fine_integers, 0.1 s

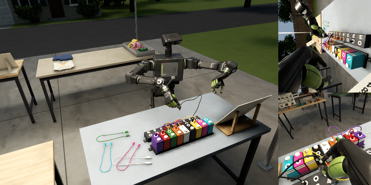R 656 -34 189, 23 68 -69, 95 -32 -1, 1, tips 15 37 124, 16 60 125, 6 45 64, -10 43 57, -21 41 52. L 631 243 276, 71 -9 -70, 13 99 0, 13, tips 15 -27 124, 15 -67 125, 6 -44 74, -10 -40 66, -22 -39 60. Base. Camera 1755 -349 935, -87 3 -49, 5 100 -4
65564,-3403,18913,-20585,-14699,-8680,62,1458,3673,12409,1582,5983,12517,605,4487,6377,-974,4313,5710,-2131,4128,5183,63116,24307,27639,1480,23456,-682,1311,1488,-2716,12437,1531,-6664,12528,639,-4390,7370,-969,-3996,6602,-2162,-3905,5959,0,0,0

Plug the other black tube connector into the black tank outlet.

67962,-2522,17811,-20539,-14203,-9222,0,1565,4328,12209,1702,5350,12334,594,4490,6396,-980,4316,5702,-2092,4128,5195,63129,24322,27627,1478,23457,-686,1299,1502,-2724,12438,1486,-6703,12505,631,-4433,7345,-969,-3996,6607,-2120,-3913,5898,-3,-13,0
